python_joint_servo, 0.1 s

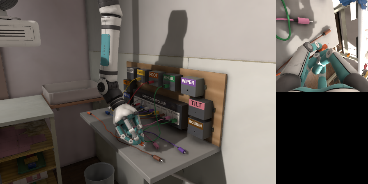R joints 15 75 111 53 -45 88, 444 -250 57, 18 -63 -75, -92 -39 10, 12, tips 0 -14 148, -20 6 98, 9 13 147, -6 11 145, 10 3 129. Torso joints 970. Base. Camera 85 -833 415, 51 83 -24, 85 -53 -2
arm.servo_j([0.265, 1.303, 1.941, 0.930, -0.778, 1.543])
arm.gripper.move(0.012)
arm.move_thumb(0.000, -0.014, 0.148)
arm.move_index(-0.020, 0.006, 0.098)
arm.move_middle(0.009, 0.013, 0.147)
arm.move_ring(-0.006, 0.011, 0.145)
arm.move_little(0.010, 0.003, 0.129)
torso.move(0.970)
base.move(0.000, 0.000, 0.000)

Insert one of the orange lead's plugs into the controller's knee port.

arm.servo_j([0.240, 1.182, 2.075, 0.867, -0.799, 1.534])
arm.gripper.move(0.000)
arm.move_thumb(0.000, -0.007, 0.144)
arm.move_index(-0.020, 0.006, 0.099)
arm.move_middle(0.010, 0.013, 0.147)
arm.move_ring(-0.003, 0.003, 0.141)
arm.move_little(0.009, 0.003, 0.129)
